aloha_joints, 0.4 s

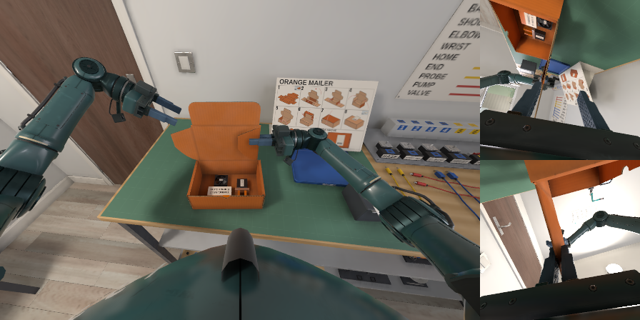R joints 47 29 -46 72 137 -66 95, 532 -41 1027, -3 100 0, -100 -3 1, 6. L joints 64 42 -39 72 110 -89 121, 561 204 1102, 7 -82 -57, 100 9 -1, 62. Torso joints 424. Base. Head 0 45. Camera 110 0 1355, 71 0 -71, 0 -100 0
[1.124, 0.732, -0.672, 1.250, 1.920, -1.550, 2.105, 0.56, 0.815, 0.509, -0.797, 1.251, 2.397, -1.144, 1.657, 0.06, 0.424, 0.000, 0.000, 0.000, 0.001, 0.785]

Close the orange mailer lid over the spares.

[1.022, 0.687, -0.582, 1.105, 1.990, -1.454, 1.957, 0.56, 0.815, 0.510, -0.797, 1.252, 2.397, -1.143, 1.658, 0.00, 0.424, 0.000, 0.000, 0.000, 0.002, 0.784]
